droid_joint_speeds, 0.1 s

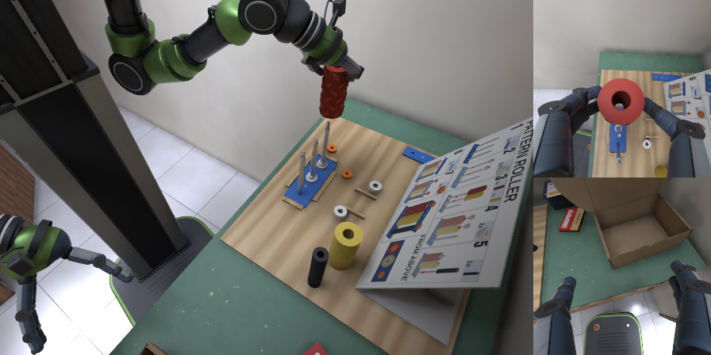R joints -2 -41 129 50 -55 57, 358 -145 180, 70 0 -71, 1 -100 0, 126, tips 0 -75 146, 12 74 147, -12 74 147. L joints 27 -15 140 -16 -73 143, 342 483 317, -9 64 -76, 99 15 0, 50, tips 0 33 144, 12 -34 146, -12 -35 146. Torso joints 802. Base. Camera 678 -9 687, -48 40 -78, 67 74 -4

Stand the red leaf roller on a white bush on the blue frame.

[0.02, -0.01, 0.00, 0.02, -0.01, -0.02, 0.00, 0.000, 0.000, 0.000, 0.000, 0.000, 0.000, 0.000, 0.000, 0.000, -0.05, -0.04, -0.04, -0.07, 0.07, 0.09, 0.72, 0.000, 0.000, 0.000, 0.000, 0.000, 0.000, 0.000, 0.000, 0.000, 0.000, 0.000, 0.000, 0.00]
